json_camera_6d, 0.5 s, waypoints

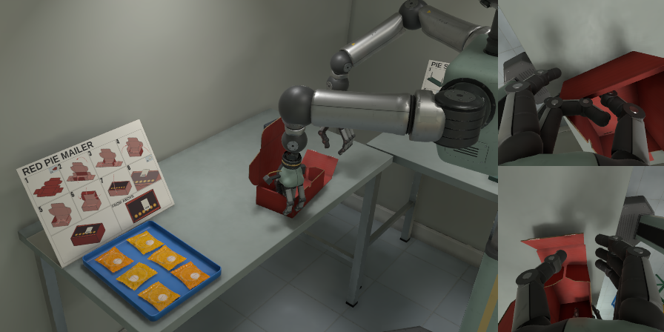R 308 -71 1934, 4 88 48, 83 24 -51, 45, tips 0 -32 145, 23 30 146, 0 31 147, -23 30 146. L 118 117 1737, -7 83 55, -47 -52 71, 0, tips 0 32 146, 23 -38 146, 0 21 92, -23 -33 147. Base. Camera 1051, 2 -85 -52
{"right": {"position": [0.308, -0.071, 1.934], "rotation": [0.562, -0.414, 0.716, 0.826, 0.238, -0.511], "gripper": 0.045, "thumb": [0.000, -0.032, 0.145], "index": [0.023, 0.030, 0.146], "middle": [0.000, 0.031, 0.147], "ring": [-0.023, 0.030, 0.146]}, "left": {"position": [0.118, 0.117, 1.737], "rotation": [-0.879, 0.207, -0.430, -0.472, -0.517, 0.714], "gripper": 0.000, "thumb": [0.000, 0.032, 0.146], "index": [0.023, -0.038, 0.146], "middle": [0.000, 0.021, 0.092], "ring": [-0.023, -0.033, 0.147]}, "base": [0.000, 0.000, 0.000]}

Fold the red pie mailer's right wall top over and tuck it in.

{"right": {"position": [0.339, -0.055, 1.987], "rotation": [0.485, -0.436, 0.758, 0.864, 0.104, -0.493], "gripper": 0.045, "thumb": [0.000, -0.032, 0.145], "index": [0.023, 0.030, 0.146], "middle": [0.000, 0.031, 0.146], "ring": [-0.023, 0.030, 0.146]}, "left": {"position": [0.118, 0.126, 1.743], "rotation": [-0.879, 0.207, -0.430, -0.472, -0.509, 0.720], "gripper": 0.000, "thumb": [0.000, 0.032, 0.145], "index": [0.023, -0.038, 0.146], "middle": [0.000, 0.019, 0.099], "ring": [-0.023, -0.031, 0.147]}, "base": [0.000, 0.000, 0.000]}
